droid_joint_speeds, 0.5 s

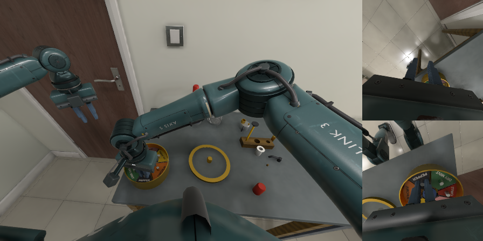R joints 99 -16 -110 89 -80 68 109, 306 151 770, 1 -1 -100, 13 99 -1, 10. L joints 89 68 -80 98 91 -99 65, 451 382 890, 0 0 -100, 59 -81 0, 26. Torso joints 272. Base. Camera 112 6 1207, 74 6 -67, 8 -100 0

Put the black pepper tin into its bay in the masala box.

[-0.02, -0.01, -0.02, -0.01, -0.02, -0.02, 0.00, 0.76, 0.00, 0.00, 0.00, 0.00, 0.00, 0.00, 0.00, 0.76, 0.000, 0.000, 0.000, 0.000]
